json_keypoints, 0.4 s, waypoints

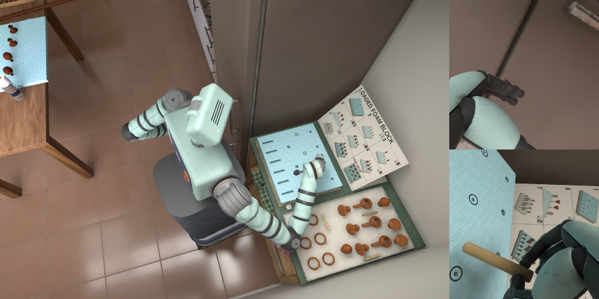R 495 -217 967, 29 -24 -93, 71 71 4, 3, tips 15 27 90, 15 48 92, 5 37 56. L 83 384 692, 17 29 -94, -98 8 -16, 81, tips 13 10 103, 18 -89 104, 3 -90 105. Base. Camera -73 -481 2216, 15 39 -91, 90 -43 -3
{"right": {"points": [460.6, -189.2, 1078.0, 487.1, -225.5, 966.2, 503.4, -209.3, 967.1], "thumb": [15.3, 27.1, 90.2], "index": [15.3, 48.2, 91.6], "middle": [5.5, 37.1, 56.0]}, "left": {"points": [62.1, 349.5, 805.2, 33.3, 387.8, 684.3, 132.3, 380.2, 700.1], "thumb": [12.8, 10.3, 103.3], "index": [17.8, -89.0, 104.3], "middle": [3.4, -89.5, 105.2]}, "base": [0.0, 0.0, 0.000]}

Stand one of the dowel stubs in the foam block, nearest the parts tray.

{"right": {"points": [460.1, -211.5, 1052.7, 526.4, -261.7, 965.6, 537.3, -245.0, 966.5], "thumb": [16.3, 31.1, 89.1], "index": [16.3, 44.2, 89.6], "middle": [5.5, 37.1, 55.8]}, "left": {"points": [62.3, 349.0, 805.5, 33.5, 387.4, 684.5, 132.5, 379.8, 700.3]}, "base": [0.9, 0.0, 0.000]}
